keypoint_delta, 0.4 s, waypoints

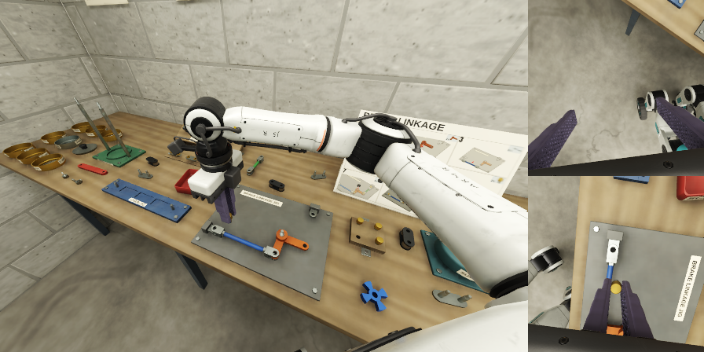R -94 380 288, 1 100 -1, 39 0 92, 16. L -443 207 62, 0 100 0, 96 0 29, 128. Base. Camera 1264, 0 65 76, 100 0 0

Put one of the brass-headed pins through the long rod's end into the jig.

R459514502503500517491499487 L500500500500500500500500500 B500500500
